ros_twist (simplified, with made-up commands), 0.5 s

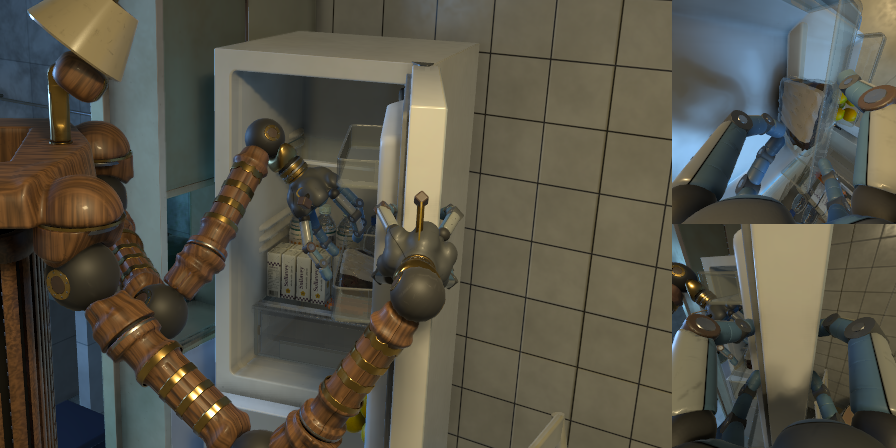R 669 -312 1776, 27 96 0, 68 -19 -71, 103, tips 0 -61 178, 61 2 178, 2 62 178, -60 -1 178. L 621 -35 1681, 66 -18 -73, -68 -55 -48, 98, tips 0 105 179, 11 0 169, -1 -12 169, -100 0 179. Camera 221 -1789 2267, 19 94 -29, 98 -19 4

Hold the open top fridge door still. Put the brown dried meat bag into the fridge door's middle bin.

right_twist: {linear: {x: 0.000, y: 0.000, z: 0.000}, angular: {x: 0.00, y: 0.00, z: 0.00}}
right_gripper: {position: 0.088}
right_thumb: {thumb_x: 0.000, thumb_y: 0.000, thumb_z: 0.000}
right_index: {index_x: 0.000, index_y: 0.000, index_z: 0.000}
right_middle: {middle_x: -0.002, middle_y: 0.000, middle_z: 0.000}
right_ring: {ring_x: 0.000, ring_y: 0.000, ring_z: 0.000}
left_twist: {linear: {x: 0.001, y: 0.000, z: -0.026}, angular: {x: 0.02, y: 0.05, z: 0.00}}
left_gripper: {position: 0.096}
left_thumb: {thumb_x: 0.000, thumb_y: 0.000, thumb_z: 0.000}
left_index: {index_x: 0.000, index_y: 0.000, index_z: 0.000}
left_middle: {middle_x: 0.000, middle_y: 0.000, middle_z: 0.000}
left_ring: {ring_x: 0.000, ring_y: 0.000, ring_z: 0.000}
